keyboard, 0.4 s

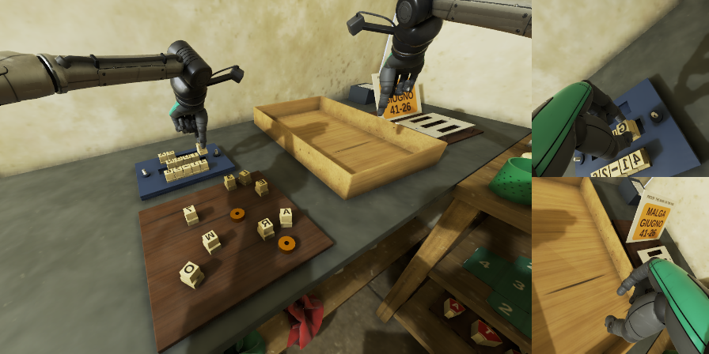R 286 166 518, 2 100 -1, 44 0 90, 20, tips 16 22 124, 15 71 126, 7 43 74, -10 41 66, -22 39 60. L -182 249 512, 0 100 -2, 54 -2 -84, 6, tips 15 -33 124, 15 -62 125, 7 -45 63, -10 -43 56, -22 -42 51. Base. Head 3 14. Camera 328, -1 59 81, 100 2 0

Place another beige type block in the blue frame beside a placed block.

L> a4 f5 w8 e1 x6
